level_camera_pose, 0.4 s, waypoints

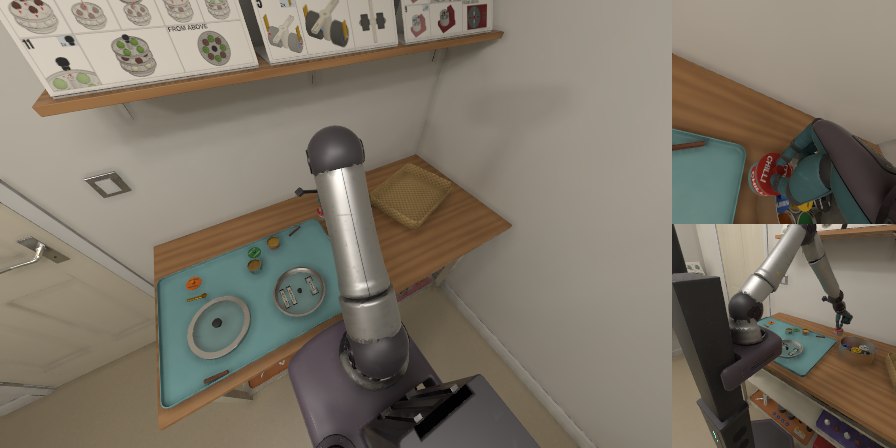R -55 696 680, 0 100 -1, -15 1 99, 5, tips 15 30 124, 16 54 126, 6 45 63, -10 43 56, -22 42 51. Base. Camera 1706, 0 77 64, 100 0 0
R486674420500600499485501599005t500500500i500500500m500500500r500500500l500500500 B500500500

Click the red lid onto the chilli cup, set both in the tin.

R504674440500600500525500597000t502514496i501489495m500499500r500499500l501500500
